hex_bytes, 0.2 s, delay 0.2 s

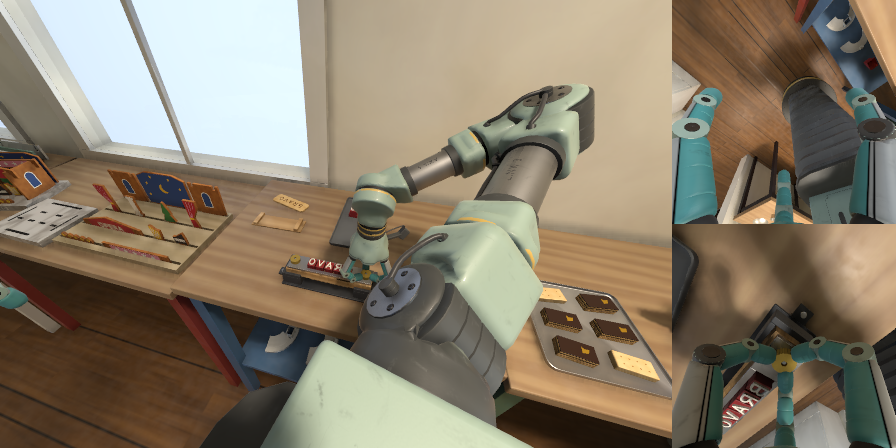R 74 497 397, 0 100 0, -12 0 -99, 20, tips 0 -18 131, 17 7 131, -14 10 131. L -393 236 85, 0 100 0, 46 0 89, 142, tips 0 82 147, 71 -41 147, -71 -41 147. Base. Head -62 39. Camera 553, 0 64 77, 100 0 0

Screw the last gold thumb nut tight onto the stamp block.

8067FF8017FC8007E6F6A8007DB81A82881C8377EC84882D800800800800800800000800800800800800800800800800800800800800800
